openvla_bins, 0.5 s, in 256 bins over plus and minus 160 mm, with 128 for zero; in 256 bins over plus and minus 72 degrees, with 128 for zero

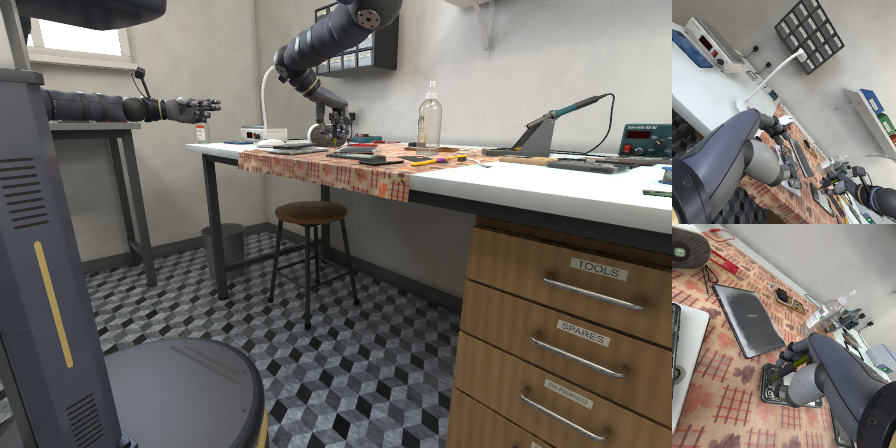R -5 -248 952, 13 92 37, 87 -28 40, 22, tips 15 28 124, 24 66 126, 7 66 125, -10 40 66, -22 39 59. L -383 -367 1048, 97 7 -23, -24 28 -93, 35, tips 15 -22 124, 24 -72 125, 6 -72 125, -10 -40 66, -22 -39 59. Base. Camera 856, 0 -96 -29

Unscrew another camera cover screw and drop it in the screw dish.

127 127 130 128 172 141 61 128 128 128 128 128 128 128 128 128 128 128 128 128 128 128 128 128 128 128 128 128 92 128 128 128 128 128 128 128 128 128 128 128 128 128 128 128 128 128 128
